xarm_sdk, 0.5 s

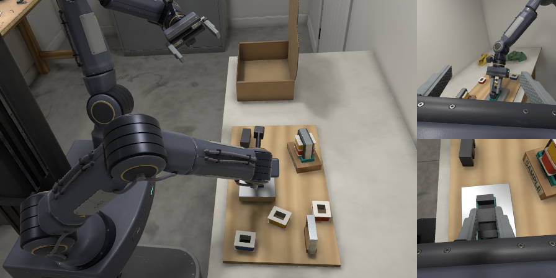R 488 104 72, -3 65 -76, 100 5 0, 26. L 320 316 341, 58 -81 -7, -79 -54 -31, 110. Camera 534 -593 850, -18 71 -68, 98 14 -11
right.set_servo_cartesian([487.6, 104.0, 72.3, -179.7, -40.3, 92.7])
right.set_gripper_position(204)
left.set_servo_cartesian([320.5, 315.7, 341.0, -102.8, -71.6, -132.3])
left.set_gripper_position(850)

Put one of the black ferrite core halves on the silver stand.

right.set_servo_cartesian([487.2, 103.0, 69.2, -179.7, -40.1, 92.5])
right.set_gripper_position(99)
left.set_servo_cartesian([320.2, 315.8, 341.1, -102.7, -71.5, -132.3])
